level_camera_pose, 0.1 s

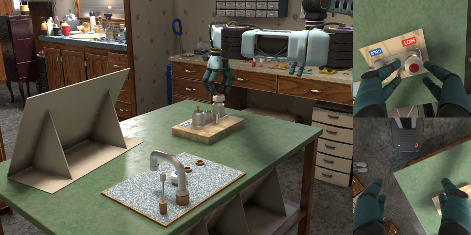R 447 271 1274, 0 100 0, -90 0 -43, 112, tips 19 -66 131, 19 66 131, -19 66 131, -19 -66 131. L 148 367 1404, 0 100 0, 84 0 54, 44, tips 18 30 131, 19 -30 131, -19 -31 131, -19 30 131. Base. Camera 1356, -1 32 95, 100 3 0
R612568568500600500410500457112t500500500i500500500m500500500r500500500 L537592601500600500584500554044t500500500i500500500m500500500r500500500 B500500500

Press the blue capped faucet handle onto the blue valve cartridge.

L533589589500600499588500548047t500502500i500499500
